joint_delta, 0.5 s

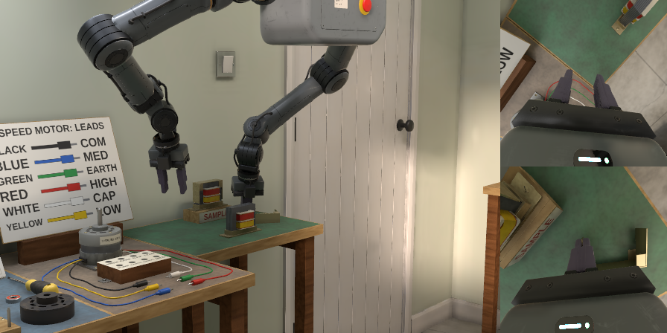R joints 42 25 -92 70 -40 -47 -28, 440 -183 26, 26 -17 -95, -56 -83 0, 2. L joints 38 59 -82 114 -41 -29 -119, 340 195 168, 17 -30 -94, -87 -49 0, 42. Torso joints 658. Base. Camera -1145 1439 507, 69 -71 -14, -72 -69 0

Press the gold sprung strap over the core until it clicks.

R507518523544455490517498 L507467481542511389441512 B500500500
